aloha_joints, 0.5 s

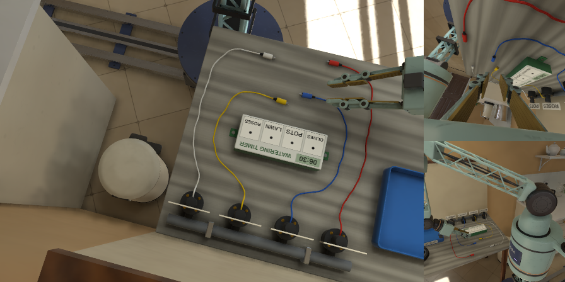R joints 33 64 111 -35 54 -13, 348 -394 122, -76 -5 -65, 17 -98 -12, 34. Torso joints 354. Base. Camera 114 -778 1036, -5 19 -98, 97 25 0
[0.582, 1.118, 1.939, -0.604, 0.936, -0.227, 0.19, 0.354, 0.000, 0.000, 0.000]

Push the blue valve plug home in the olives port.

[0.511, 1.241, 1.832, -0.539, 1.085, -0.043, 0.19, 0.354, 0.000, 0.000, 0.000]
